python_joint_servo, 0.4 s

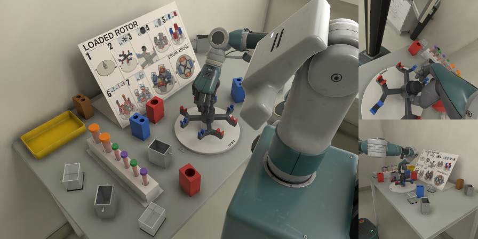R joints 64 97 -73 103 129 -79 -90, 344 -390 910, 0 1 -100, 1 100 1, 46, tips 15 16 124, 24 77 125, 6 77 125, -10 40 66, -21 39 59. Torso joints 640. Base. Camera 74 310 1583, 34 -62 -71, -88 -48 -1
arm.servo_j([1.121, 1.697, -1.271, 1.797, 2.248, -1.379, -1.574])
arm.gripper.move(0.046)
arm.move_thumb(0.015, 0.016, 0.124)
arm.move_index(0.024, 0.077, 0.125)
arm.move_middle(0.006, 0.077, 0.125)
arm.move_ring(-0.010, 0.040, 0.066)
arm.move_little(-0.021, 0.039, 0.059)
torso.move(0.640)
base.move(0.000, 0.000, 0.000)

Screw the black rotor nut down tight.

arm.servo_j([1.132, 1.469, -1.194, 1.697, 2.083, -1.848, -2.049])
arm.gripper.move(0.032)
arm.move_thumb(0.015, 0.024, 0.124)
arm.move_index(0.024, 0.069, 0.125)
arm.move_middle(0.006, 0.070, 0.125)
